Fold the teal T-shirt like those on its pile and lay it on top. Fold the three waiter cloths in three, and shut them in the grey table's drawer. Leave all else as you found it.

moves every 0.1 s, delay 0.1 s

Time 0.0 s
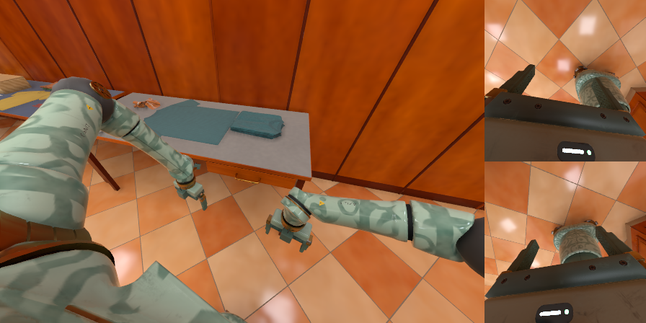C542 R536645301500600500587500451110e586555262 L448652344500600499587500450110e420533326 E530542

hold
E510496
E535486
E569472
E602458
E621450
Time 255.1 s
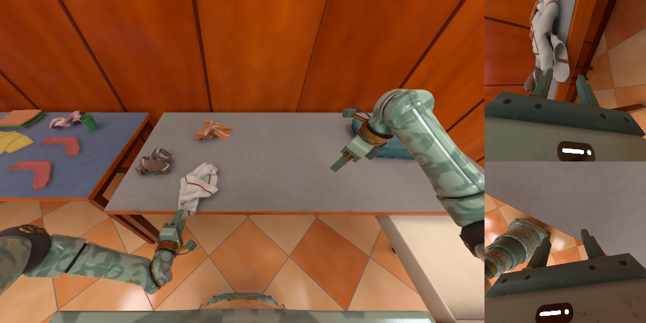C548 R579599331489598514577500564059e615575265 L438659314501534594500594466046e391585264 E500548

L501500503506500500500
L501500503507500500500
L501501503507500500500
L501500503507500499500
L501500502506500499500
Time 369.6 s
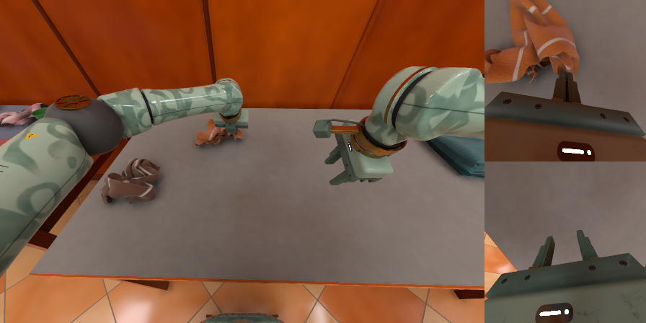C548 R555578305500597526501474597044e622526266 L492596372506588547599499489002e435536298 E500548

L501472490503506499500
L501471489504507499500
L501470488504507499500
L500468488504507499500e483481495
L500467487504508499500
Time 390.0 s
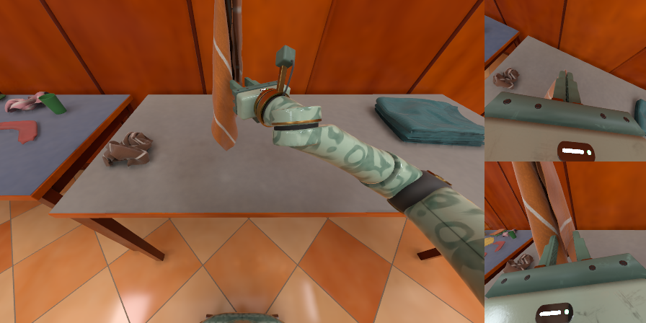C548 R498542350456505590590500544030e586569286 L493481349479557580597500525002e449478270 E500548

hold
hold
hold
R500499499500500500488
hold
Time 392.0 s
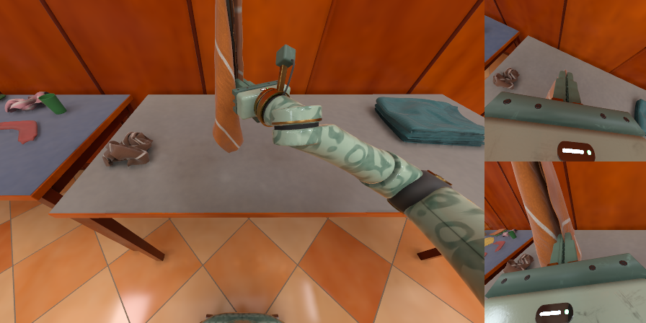C548 R498542350456505590590500544002e586569286 L493481349479557580597500525002e449478270 E500548

hold
hold
hold
hold
hold
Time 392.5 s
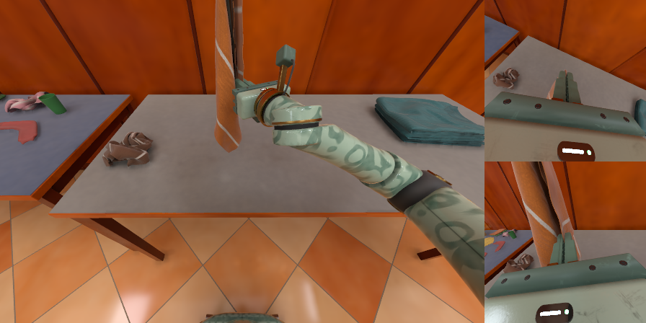C548 R498542350456505590590500544002e586569286 L493481349479557580597500525002e449478270 E500548

hold
hold
hold
hold
hold
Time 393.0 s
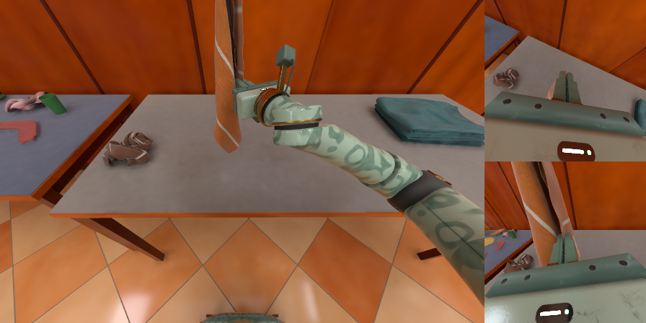C548 R498542350456505590590500544002e586569286 L493481349479557580597500525002e449478270 E500548

hold
hold
hold
hold
hold
R504496499502498499500 L496501499500501499500
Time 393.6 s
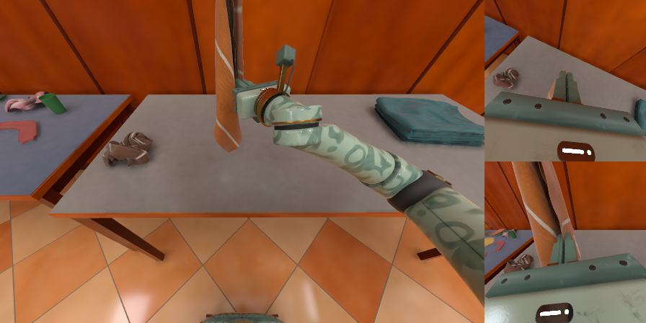C548 R498542350456505590590500544002e586569286 L493481349479557580597500525002e449478270 E500548

R508491497504496497500 L493502498501503499500
R510488496505495496500 L491503497501505499500
R510487495506495496500 L490504496501505499500
R511487496506494496500 L489505496501506499500e472506507
R512486495507493496500 L488505497502506499500
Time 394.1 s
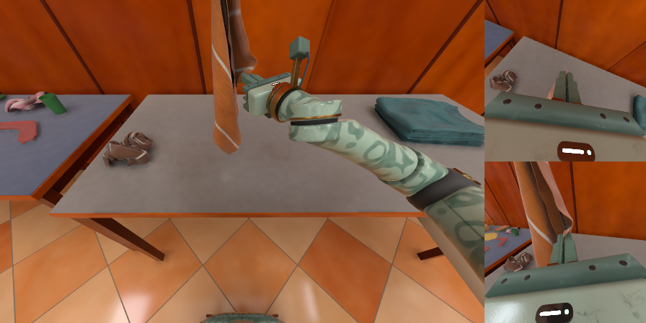C548 R503537348449500586586491551002e596564284 L489483348487556582598498517002e437478271 E500548

R513485495507492495500 L487505497502506499500
R513484494507492495500 L487505495502507499500
R513482494508492494500 L487506494502507499500
R513483494509491494500 L486508495502508498500
R513483494509490494500 L486509495502508498500
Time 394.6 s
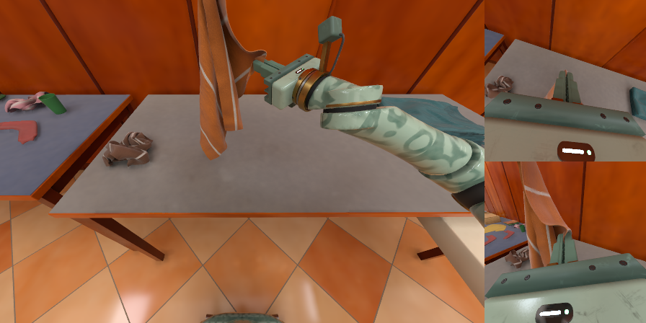C548 R509529346437495577576475560002e608555279 L482486346498552585600495505002e421482272 E500548

R513482493509490493500 L486509494502508498500
R513481493509490493500 L486508493502509499500
R513481492510489493500 L486509493503510499500
R512482492510489493500 L487510493503510498500
R511481492510489492500 L488511492503510498500
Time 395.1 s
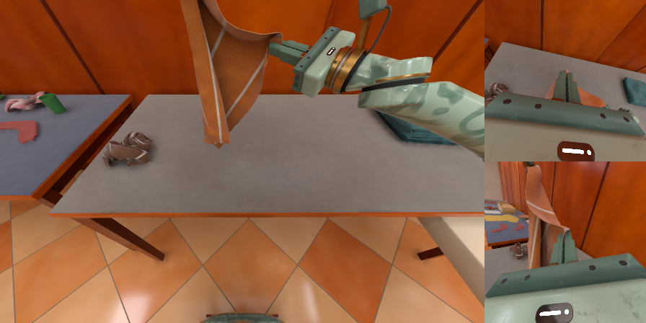C548 R516520342423491563560456567002e619541271 L475491343514548587599493488002e404490272 E500548

R509481491511489492500 L488511491503510498500
R509481491511488493500 L489512491503510498500
R508482491511488493500 L490512491502510498500
R507482491511488492500 L492513491503511498500
R505484490512488491500 L494513490503511498500
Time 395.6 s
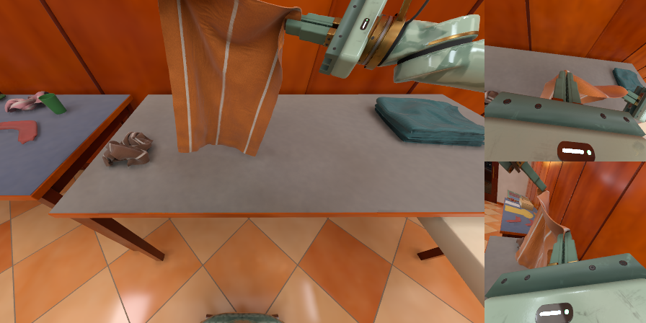C548 R521510338411492544539436567002e622516263 L470498339531542585595490470002e390502269 E500548

R503485491512488491500 L495513490503511498500
R502486491511488491500 L497513490503511498500
R500487490511487491500 L499514490503511498500
R499487490511487491500 L500514489503511498500
R498488490511488492500 L501514489503512498500
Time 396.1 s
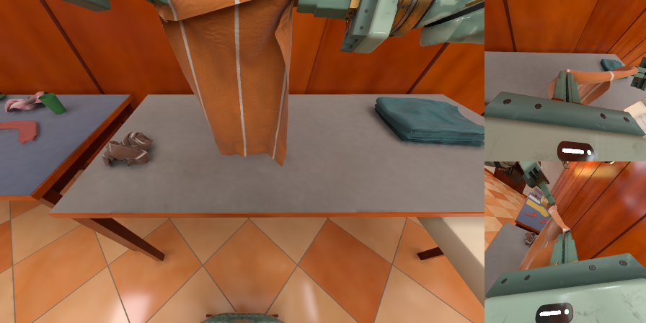C548 R522503334403500523513419557002e618506262 L468505334549536579587489452002e380513265 E500548

R497488490511488492500 L501515488503512498500
R497488490512488492500 L500515488504511498500
R496488490512488492500 L500515487504511498500
R495488490511488492500 L501515487503511498500
R494489491510489492500 L501515486503510499500
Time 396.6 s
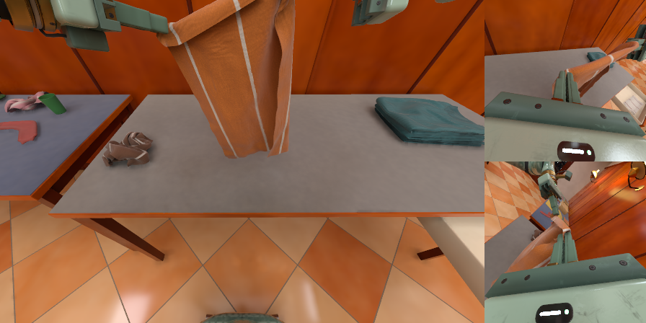C548 R520497329401512503490409540002e611500265 L469513327565529570575490435002e373524259 E500548

R493490491510489493500 L502516486503510499500
R493490490511489493500 L502515487503510498500
R493491490510489493500 L502515487502510498500
R492492491510490493500 L502515487502510498500
R491493491509490494500 L503514487503509499500
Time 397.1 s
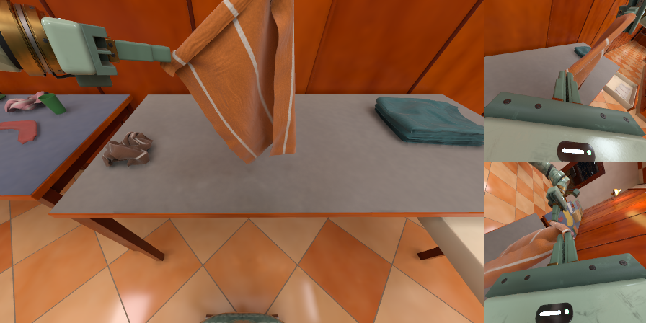C548 R516493325404526487472406520002e603495270 L470521321577524559562491422002e369531253 E500548

R491493492509490494500 L503514487503508499500
R491493492508491494500 L503514487502508499500
R490494492508492495500 L503513488502508499500
R490495492508492495500 L504512488502508499500
R491496493507492495500 L504512489502507499500
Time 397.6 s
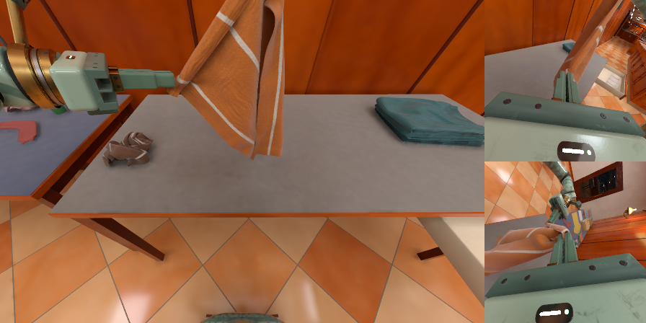C548 R511490321410538477461408501002e594491273 L471528315585519549551494414002e366535249 E500548

R491496494507493495500 L504512489502507499500
R491496494506494496500 L503510490502506499500
R492496494506494496500 L503509491501506500500
R492497494505494496500 L503509491501505500500
R493497495504495497500 L503507493501504499523
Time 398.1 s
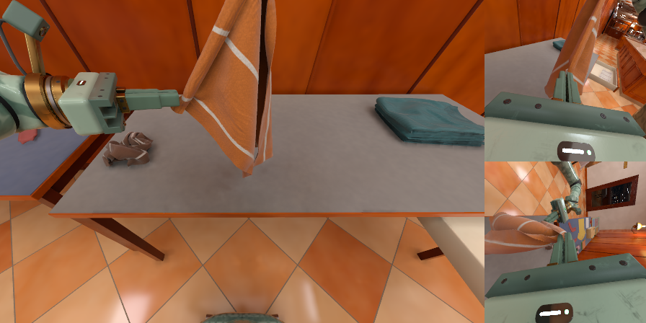C548 R507489318417548471454412486002e586488275 L473533310590517540541495409002e366538247 E500548

R496498497 L502504495501503500500
hold
R501500500501500500500
L499500499
L495503497501501500500
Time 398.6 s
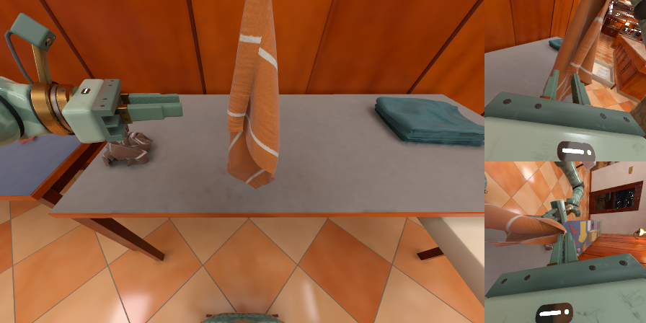C548 R506488318418550471454413483002e584487275 L473535309591516538539496408025e366539247 E500548

L492505493501502499506
L488508490501504499500
L485509488501505499503
L483510486502505499500
L483510486502505499504
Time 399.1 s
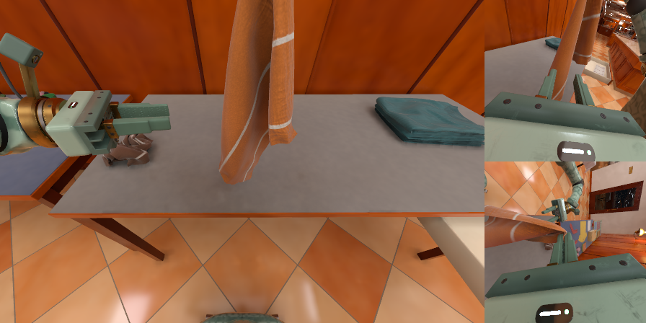C548 R506488318418550471454413483002e584487275 L466539303594514531532498405038e363541237 E500548

L487508489501505499500
L491505493e499502489
L494503494501503500500e500507494
L495504494e500511494
L494504495501502499500e500513494
